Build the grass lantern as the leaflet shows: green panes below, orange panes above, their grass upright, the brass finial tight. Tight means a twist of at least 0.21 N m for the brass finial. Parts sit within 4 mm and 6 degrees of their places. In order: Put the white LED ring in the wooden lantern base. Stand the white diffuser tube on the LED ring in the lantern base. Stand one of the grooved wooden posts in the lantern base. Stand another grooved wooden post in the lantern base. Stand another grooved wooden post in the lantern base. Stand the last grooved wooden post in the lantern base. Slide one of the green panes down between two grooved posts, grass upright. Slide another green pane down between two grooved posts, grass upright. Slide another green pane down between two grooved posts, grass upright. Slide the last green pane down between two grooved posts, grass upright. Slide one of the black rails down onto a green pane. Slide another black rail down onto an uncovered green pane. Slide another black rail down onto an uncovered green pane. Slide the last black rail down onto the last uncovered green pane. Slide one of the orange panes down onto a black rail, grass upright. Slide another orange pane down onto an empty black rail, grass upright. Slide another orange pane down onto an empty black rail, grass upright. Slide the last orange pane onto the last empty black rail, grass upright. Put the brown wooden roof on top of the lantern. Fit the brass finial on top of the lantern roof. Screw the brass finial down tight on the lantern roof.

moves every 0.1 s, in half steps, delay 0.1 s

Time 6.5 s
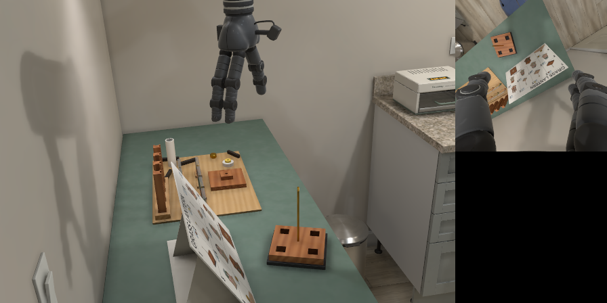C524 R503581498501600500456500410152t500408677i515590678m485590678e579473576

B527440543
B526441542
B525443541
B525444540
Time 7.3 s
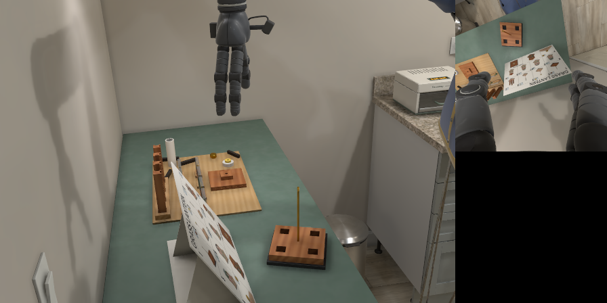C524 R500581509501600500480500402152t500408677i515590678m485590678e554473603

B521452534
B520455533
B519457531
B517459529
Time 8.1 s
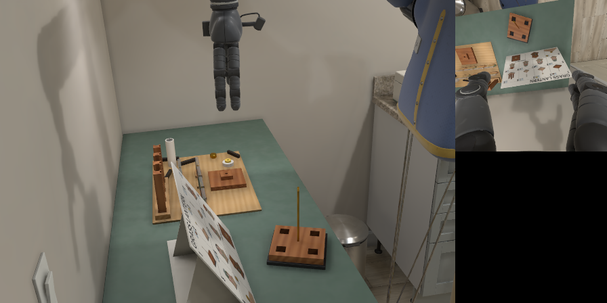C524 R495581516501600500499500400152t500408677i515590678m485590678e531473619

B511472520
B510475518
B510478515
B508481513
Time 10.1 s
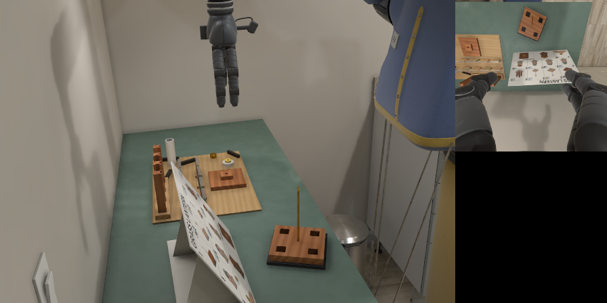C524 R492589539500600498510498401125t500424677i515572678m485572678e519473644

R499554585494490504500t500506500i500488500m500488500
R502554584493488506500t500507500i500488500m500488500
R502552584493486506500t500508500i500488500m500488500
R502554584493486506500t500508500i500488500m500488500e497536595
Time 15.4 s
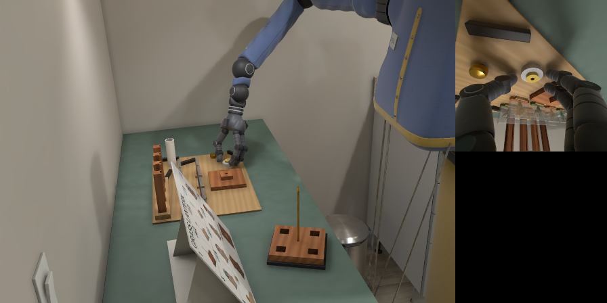C524 R485703682477589460573488433054t500461676i515538678m485538678e574562772

hold
hold
Rt500503500i500497500m500497500
Rt500511500i500489500m500489500
hold
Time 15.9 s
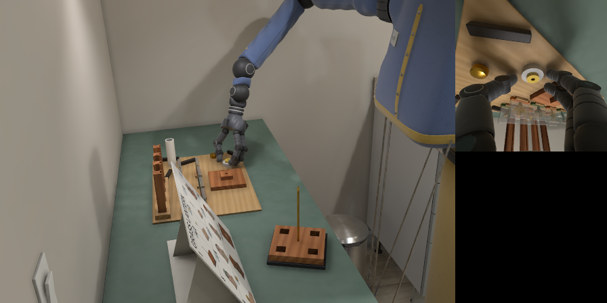C524 R485704682476589460573489432051t500462676i515536678m485536678e574563772

Rt500503500i500498500m500498500
Rt500502500i500498500m500499500
Rt500507498i500495499m500497499
Rt500511497i500491498m500492498
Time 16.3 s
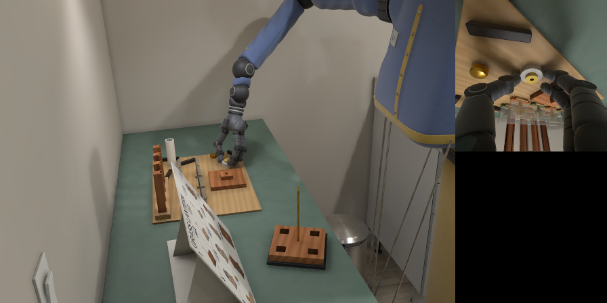C524 R485704682476589460573489433038t500469676i515531678m485529678e574563772

Rt500510497
Rt500510498i500489498m500494499
hold
Ri500488498m500497500
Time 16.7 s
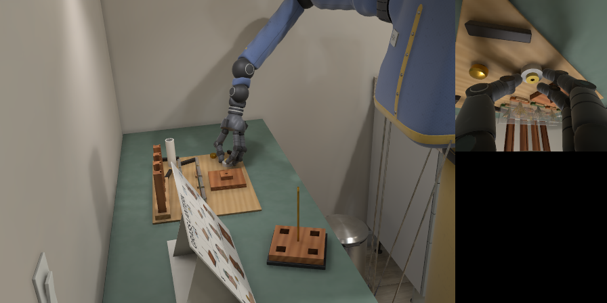C524 R485704682477589460573488433031t500472676i515531678m485521676e574563772

R504496495t500510497i500487497m500498500
R508486488m500498500e507504503
R511472476t500509498i500488497e515508507
R521458448500496500500t500505499i500490498m500503501
R532450418502492501500t500504499i500491498m500504501
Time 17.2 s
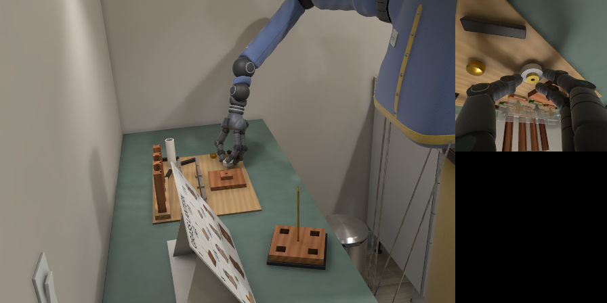C524 R486700678477589460573488433030t500472676i515531678m485519676e576563772

R536448400503488499500
R538452390503480497500
R539456388505476498500t500506498e437488470
R541458389505472498500t500505498i500492498e428486461
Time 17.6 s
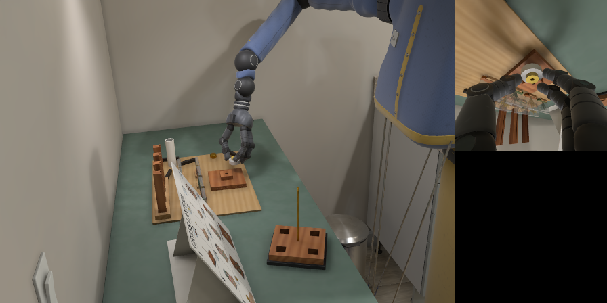C524 R494690655482590459581490442033t500471677i515530678m485523677e565562767

R540456391503472499500e427484457
R541456389503472499500t500506498i500491498e423486451
R541456389503470499500t500505499i500492498e418480444
R541458389502470496500e415480436
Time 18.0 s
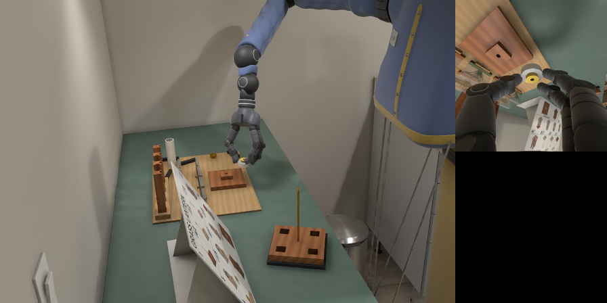C524 R504680628492591459592491463033t500471676i515530678m485523677e546558755

R541458389502472496500e417484430
R541458389499472497500e421484426
R540456391498472499500e425478423
R541456389498470499500e427480419
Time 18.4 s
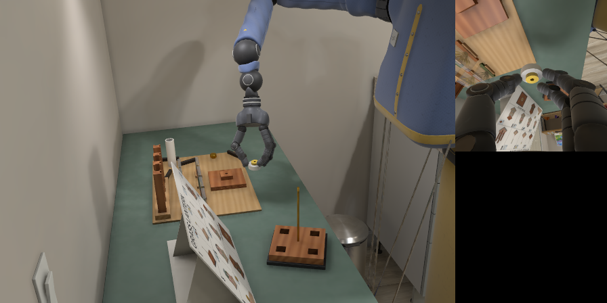C524 R512672607502591459598490481033t500471676i515530678m485523677e527553738

R541458389498470499500e429482414
R541460389497472497500e434486407
R541456389496472498500e439482405
R540458391495472498500e446482404
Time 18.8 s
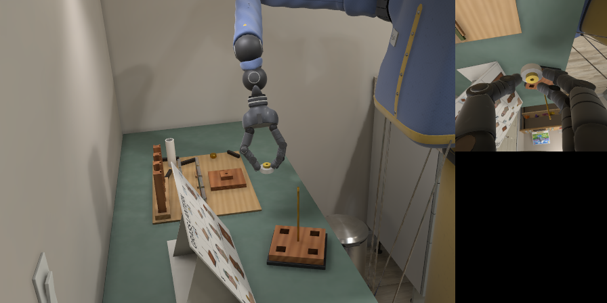C524 R520663582512591460599489503033t500471676i515530678m485523677e511548715

R541458389495472498500
R541458389494474499500
R540460391494478499500e462492404
R540464395495484498500e467488407
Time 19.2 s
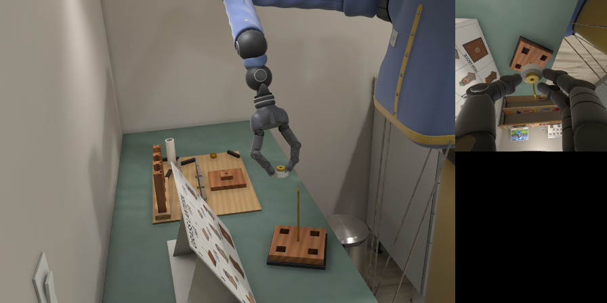C524 R529654557521589460596488524033t500471676i515530678m485523677e500544691

R536472409496492498500e475492412
R529482425498496499500
R518496454
R510506478
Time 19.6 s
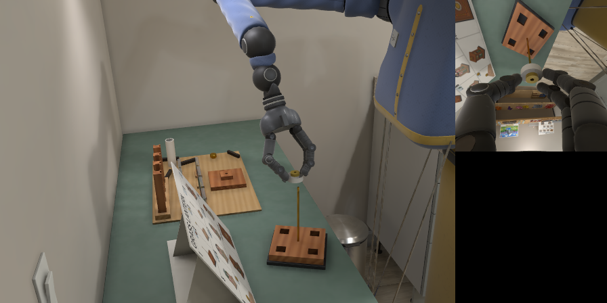C524 R536649539524589460595488530033t500471676i515530678m485523677e495543674

R505506494
hold
hold
hold
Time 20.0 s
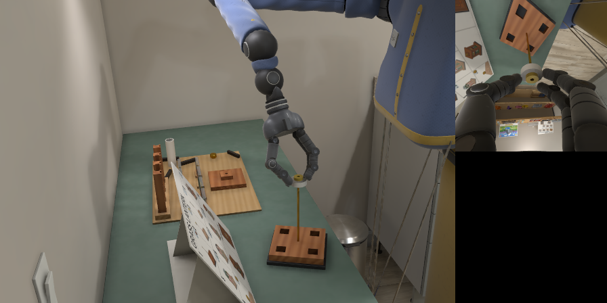C524 R537650538524588460595488530033t500471676i515530678m485523677e494544674

hold
hold
hold
hold
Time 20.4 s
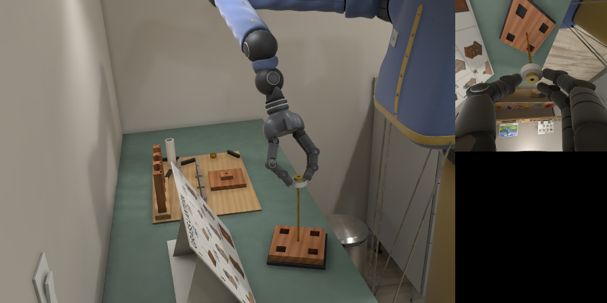C524 R537650537524588460595488530033t500471676i515530678m485523677e494544674

R503500499
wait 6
R503500499
R502504501
R501506503
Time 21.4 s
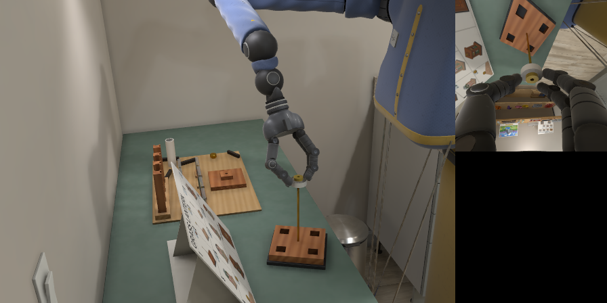C524 R537651538524588460595488530033t500471676i515530678m485523677e494545674

R501506503
R503506499
R503508497
R503510497
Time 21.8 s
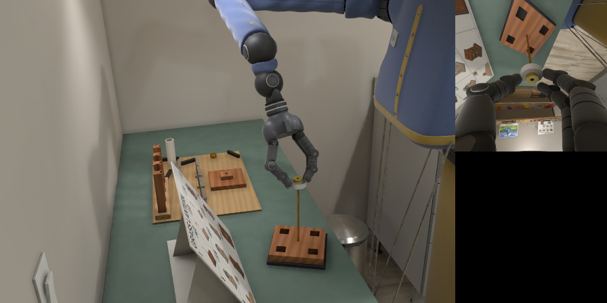C524 R536653538524588459595488530033t500471676i515530678m485523677e494546674

R503510499
R503508499
hold
hold
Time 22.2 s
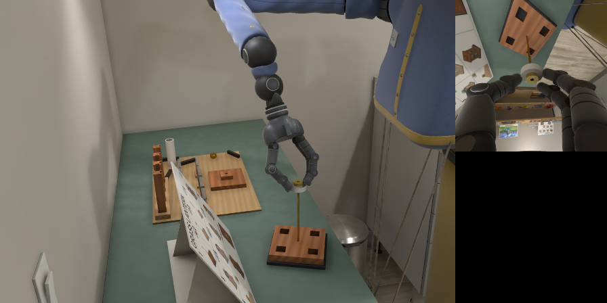C524 R536655538524588460595488530033t500471676i515530678m485523677e494548674

hold
R501516498
R503536499e499524502
R503558499e499540497
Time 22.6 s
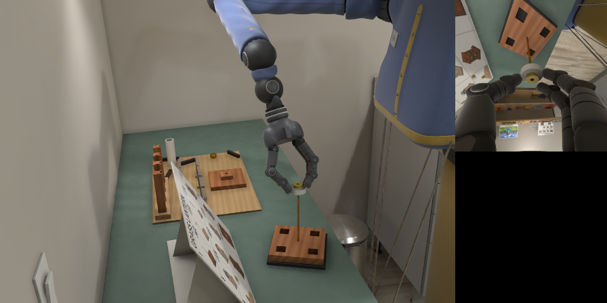C524 R536659538524588460595488530033t500471676i515530678m485523677e494550674

R503574499t500506498i500491498m500499500e497556497
R503580499m500500501e500562496
R504582502t500507498m500499500e502560496
R504582502t500508498i500490498m500498500
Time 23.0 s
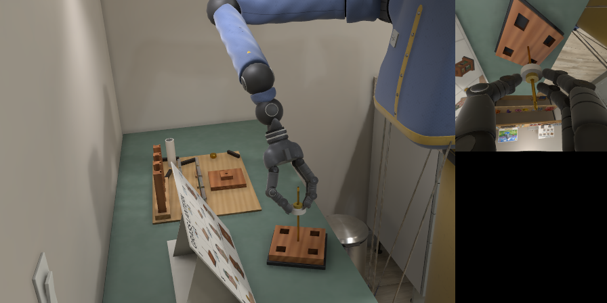C524 R536677539525588460595487530030t500473676i515528678m485523677e494563672

R503580499t500507498i500490498m500497499
R503572499t500504499i500496499
R504560500t500496502i500503502m500503501
R504536500e503522499
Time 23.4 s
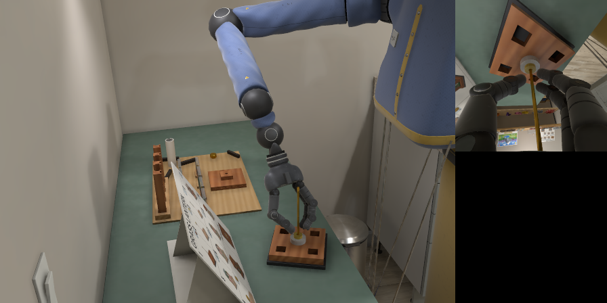C524 R537694539525588460594487530019t500479674i515520676m485521677e495576671

Re501504498
hold
Ri500502500
Rt500494500i500508500m500506500
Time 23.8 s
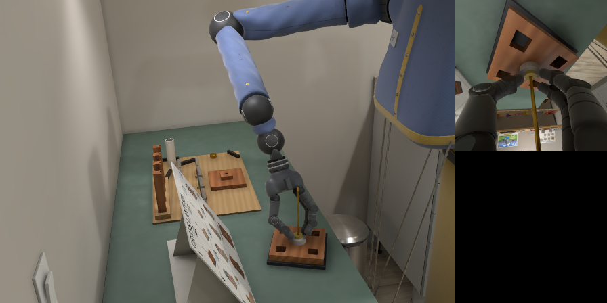C524 R537695539524588460595488530027t500474676i515524678m485524678e495576671

Rt500489500i500514500m500511500
Ri500511500
Ri500505500m500506500
Rt500498500
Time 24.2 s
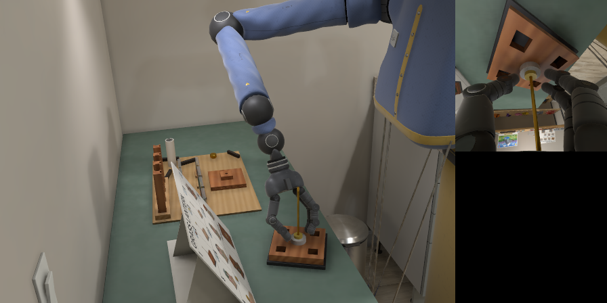C524 R537695539524588459595488530048t500464676i515535678m485534678e495576671

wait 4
R501496498
R500494500
R498486504
R496474509
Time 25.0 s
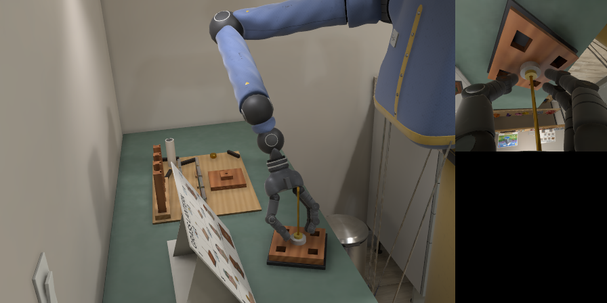C524 R536694539524588459595488530048t500464676i515535678m485534678e495575672

R493458516
R488444523
R482428531e506440546
R478424534
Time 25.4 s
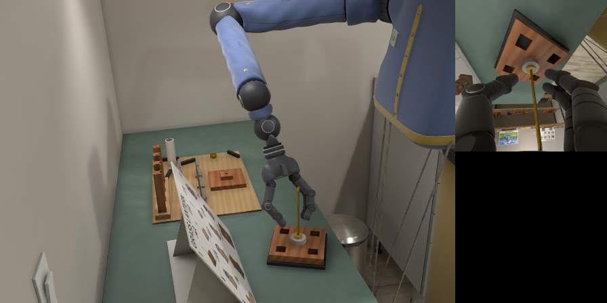C524 R533682545524588459595488530048t500464676i515535678m485534678e495565679

R479446532
R475472537
R456484559503498499500
R437486583504500502500e528464576
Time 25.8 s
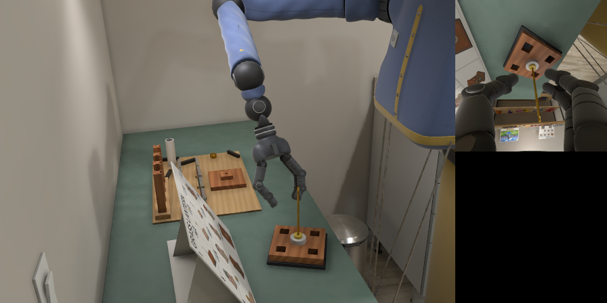C524 R526674556524588460595488530048t500464676i515535678m485534678e499558691

R429488595507500503500
R427494599511500505500
R429500600512500508500
R426494598512500508500e529462552
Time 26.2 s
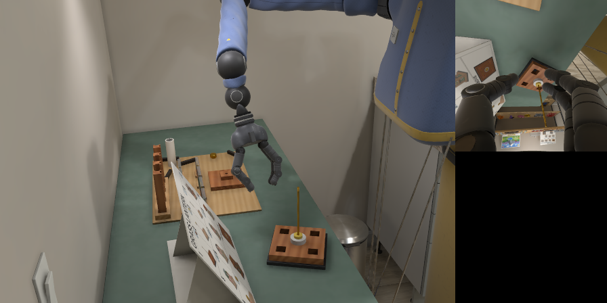C524 R509672578521591465595490529048t500464676i515535678m485534678e506550707

R427496599513500506500e527460543
R426496598514500508500
R427494599514498508500
R427496599514498508500
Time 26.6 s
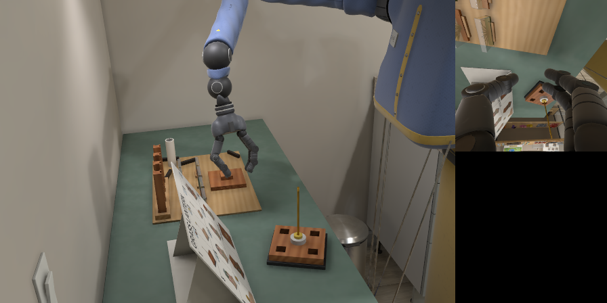C524 R492671601516595473595492529048t500464676i515535678m485534678e512542717

R427498601515500507500e520476529
R425498600515500507500e517472521
R426496598514500508500e516476518
R427496599514500508500
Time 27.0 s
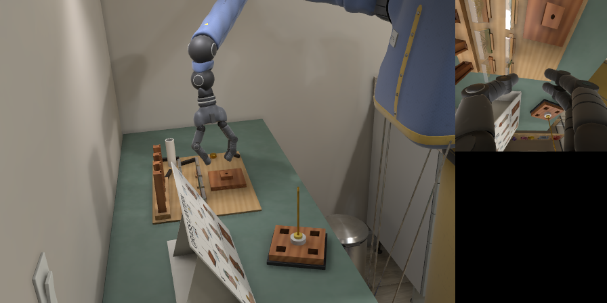C524 R475671624512597481596494528048t500464676i515535678m485534678e517537723

R427496601514500508500
R425496600514500508500
R425496600514500508500e508506512
R426496598514500508500e506514511
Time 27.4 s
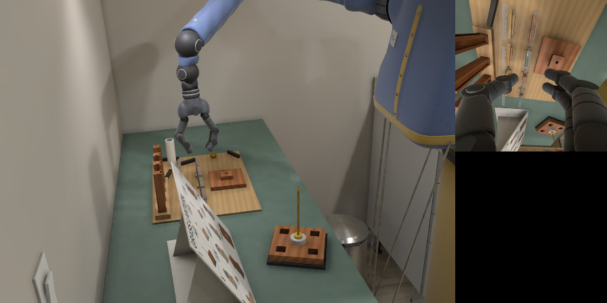C524 R459671648507599489596497528048t500464676i515535678m485534678e520536727

R427496599514500508500e502510505
R427498601514500508500e497502497
R425498600512500508500e495508496
R427500595510500507500e497534503
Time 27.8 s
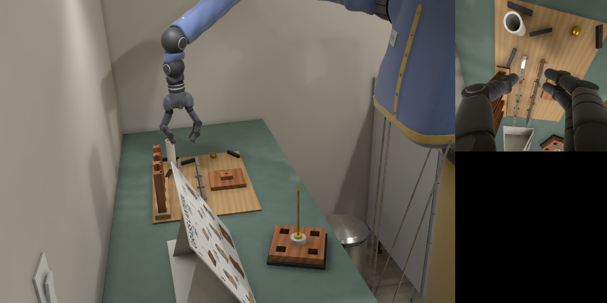C524 R440671673502600497596499528048t500464676i515535678m485534678e521537729

R438504584
R453510567505500502500
R470510539
R487512514
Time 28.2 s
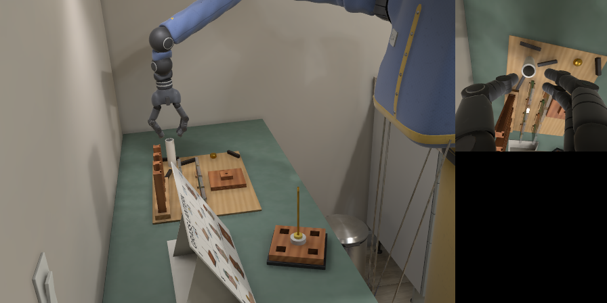C524 R431673686501600499596499527048t500464676i515535678m485534678e521541729

R499506502
hold
hold
hold
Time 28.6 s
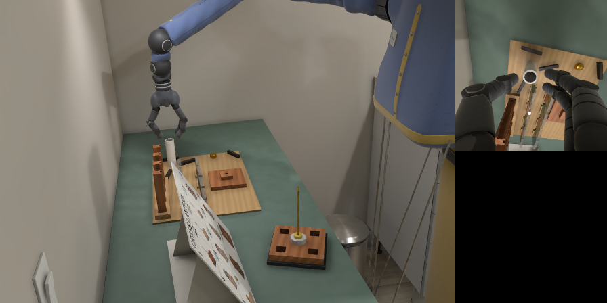C524 R430674687500600500596500528048t500464676i515535678m485534678e521542729

hold
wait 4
R503494497
hold
hold
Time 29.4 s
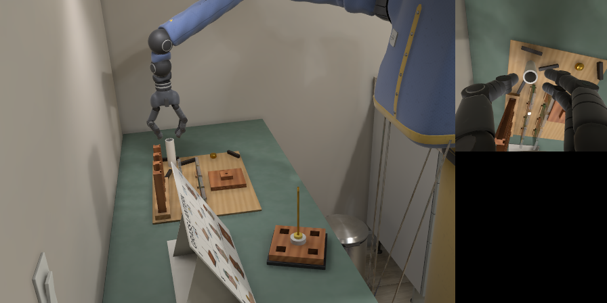C524 R430674686500600500596500528048t500464676i515535678m485534678e521542729

hold
R502506495t500501500i500499500m500499500
R501518494t500505499i500496499m500496499
R502528495t500501500i500499500m500499500
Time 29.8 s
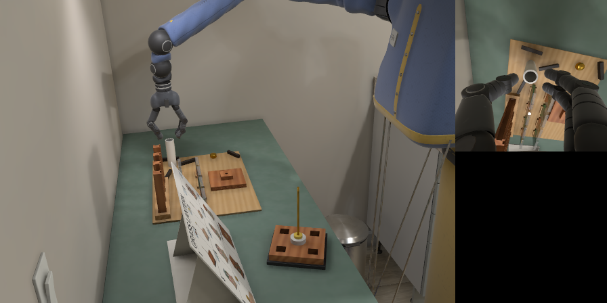C524 R430677686500600500596500528044t500466676i515533678m485533678e520543728

R502534495t500506499i500495499m500496499
R503528497t500501500i500499500m500499500
R503516499t500505499i500496499m500496499
R503504499t500498501i500500501m500500501
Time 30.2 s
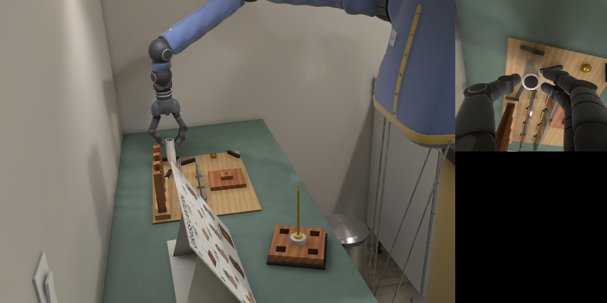C524 R430683686501600500596499528038t500469676i515530677m485530677e519547727

Rt500498501m500501501
hold
hold
Rt500504500i500495500m500496500
Rt500505500m500495500
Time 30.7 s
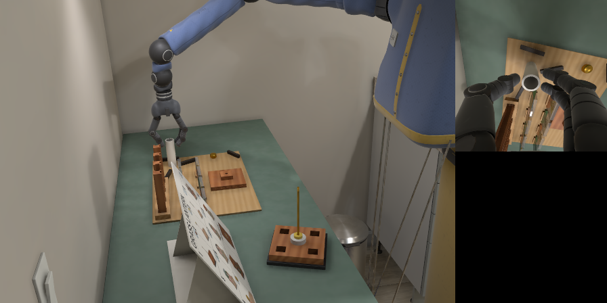C524 R430683686500600500596500528042t500467677i515531678m485531678e519547727

Rt500505500i500494500m500495500
Rt500505500i500494500m500495500
Rt500505500i500495500m500495500
Rt500505500i500494500m500495500
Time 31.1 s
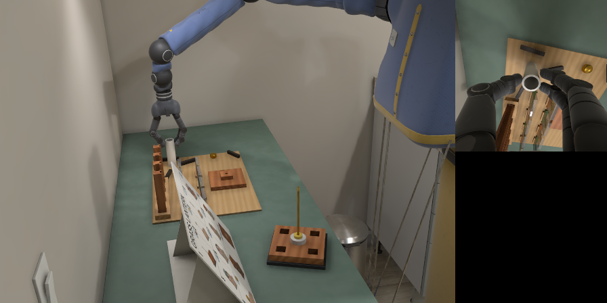C524 R430683686500600500596500528028t500474677i515524678m485525678e519547727

Rt500501500i500494500m500495500
Rt500503499i500497499m500498499
Rt500509497i500494498m500495498
Rt500515494i500491496m500492496
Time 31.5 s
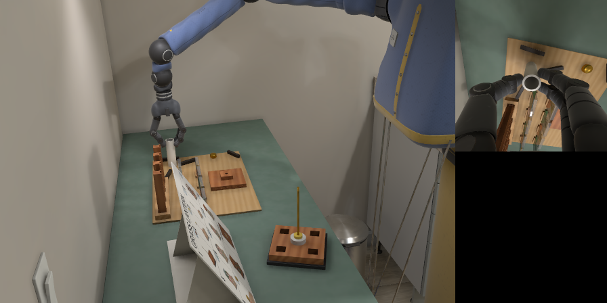C524 R430683686500600500596500528025t500474677i515521679m485522678e519547727

Rt500516494i500489496m500490497
Rm500489497
Ri500488496
hold
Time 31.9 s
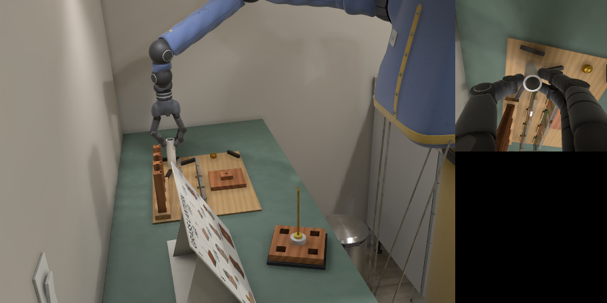C524 R430683686500600500596500528023t500476676i515521678m485522678e519547727

hold
R503480497
R503460497
R507440490
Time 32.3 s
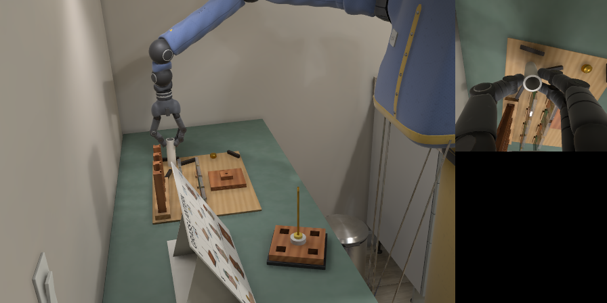C524 R430681686500600500596500528023t500476676i515521678m485522678e520545728

R516430479e507464503
R535432452
R556440424500500500500
R568452410
